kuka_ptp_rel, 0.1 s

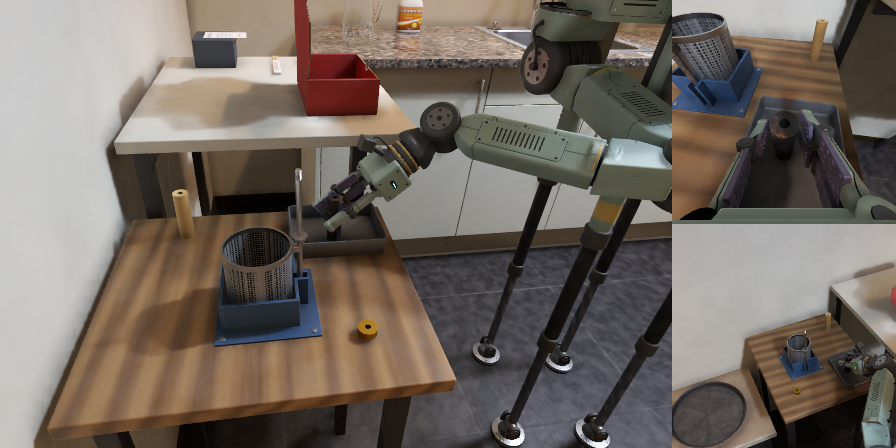R joints -109 81 100 138 -32 -59 116, 660 262 59, 75 27 -60, 34 -94 1, 38. Torso joints 619. Base. Camera 627 925 479, 3 -83 -55, -100 -6 3

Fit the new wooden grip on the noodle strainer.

PTP_REL {A1 0.17, A2 1.52, A3 -2.10, A4 0.38, A5 -2.56, A6 -0.42, A7 -0.03}
GRIP(40.7)
